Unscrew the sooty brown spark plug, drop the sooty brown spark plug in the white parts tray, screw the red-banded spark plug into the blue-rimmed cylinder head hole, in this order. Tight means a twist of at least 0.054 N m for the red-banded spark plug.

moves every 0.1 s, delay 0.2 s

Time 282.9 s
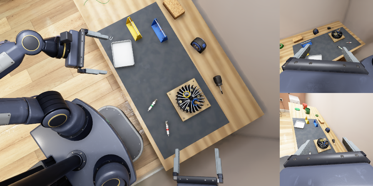C582 R544668230511538592591460506110e470615153 L471670308584554503498509400110e365627254

hold
B501505500
B503518500
B506535500
B508546500
B508550500
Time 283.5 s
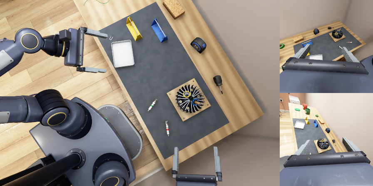C582 R543668233511538592591460506110e468615156 L469670311584555503498509400110e364627257

B507543500
B505530500
hold
hold
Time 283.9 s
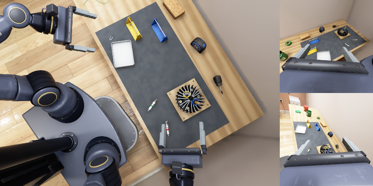C582 R532667251511539592591459506110e459615173 L459670330584554502498508400110e355627273

hold
hold
hold
hold
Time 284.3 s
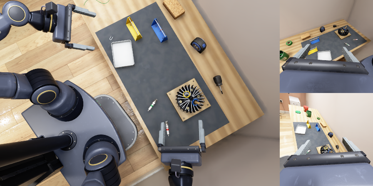C582 R533668251511538592591460506110e458615175 L459670330584554503497509400110e353627276

hold
R507506503498499501500
R515513507495498501500
R527524512489496503500
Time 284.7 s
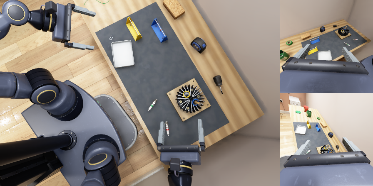C582 R533668252511538592591460506110e458615175 L459670330584554503498509400110e353627276

R536533515484493505473
R542541517478491507500
R543546519474489507460
R540547519472489507460
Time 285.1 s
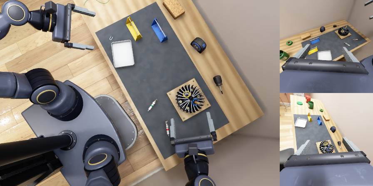C582 R544679257501554584592467520110e474613180 L459670330584554503498509400110e353627276

R538550518470488508460
R533552517472489508460
R528554517474490507460
R516553517479492505500
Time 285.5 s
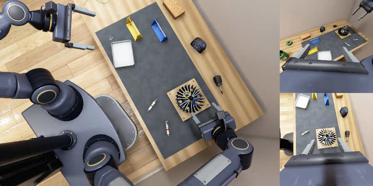C582 R561699264481582554589491545068e506620194 L459670330584554503498509400110e353627276

R505550515485494503500
R496541511492497501500
R492531508
R493519505
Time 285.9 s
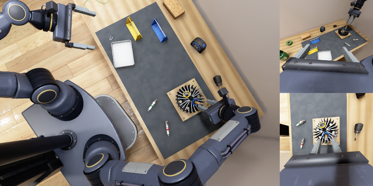C582 R567720271470591528584511554035e525633213 L459670330584554503498509400110e353627276

R495511503
R498504501
hold
hold
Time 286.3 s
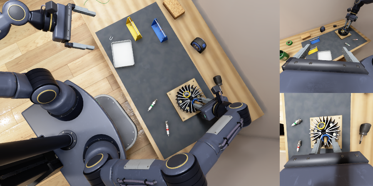C582 R565728273470591527584511554035e527636217 L459670330584554503498509400110e353627276

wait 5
R498499499
hold
hold
R500499500
R499500500500500500488
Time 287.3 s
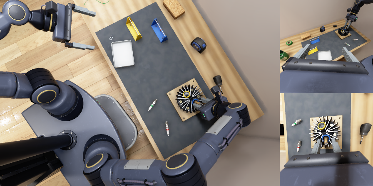C582 R565728273470591527584511554035e527636217 L459670330584554503498509400110e353627276

R497503500
R495507501500500500464
R496505501
hold
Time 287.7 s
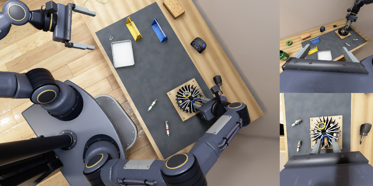C582 R564728273470591527584511554027e527636217 L459670330584554503498509400110e353627276

R498501500
R498501500501496500500
R498501500507477494500
R498501500514456487500
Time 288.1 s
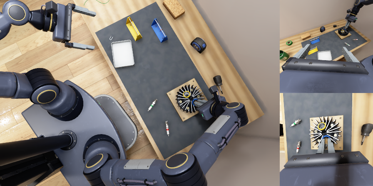C582 R564730273470591527584511554009e527636217 L459670330584554503497509400110e353627276

R498501500518445484500
R498501500519443484500
R499501500519442484500
R499501501520441484500
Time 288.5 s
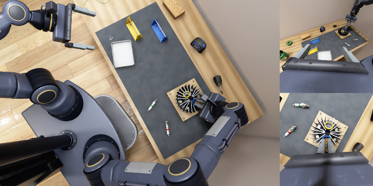C582 R564730273470592527539486591009e529637214 L459670330584554503497509400110e353627276

R499501501520441484500
R499501501519442484500
R498501501519442483500
R498501501519442483500
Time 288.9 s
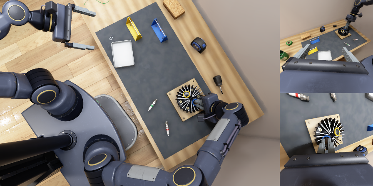C582 R564730273470591527457461581009e532640208 L459670330584554503497509400110e353627276

R498500501519441483500
R498500502519441483500e510515486
R498500502519442484500
R498500502519442484500
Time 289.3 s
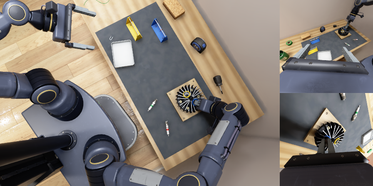C582 R564730273470592527407466512009e534644203 L460670330584554503497509400110e353627276

R497500502520441484500
R497500502520442484500
R497500502520441484500
R497500501520442484500
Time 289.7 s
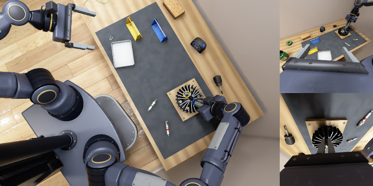C582 R564730273470592527425495434009e538649198 L460670330584554503497509400110e353627276

R497500501520442484500
R497500501519442485500
R496500501519442484500
R496500501518446486514
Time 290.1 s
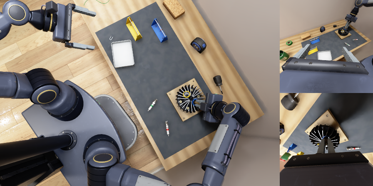C582 R564730273471592527499528404009e541655194 L460670330584554503497509400110e353627276

R497500501512464491510
R497500500505485497500
hold
R499500500499503501500
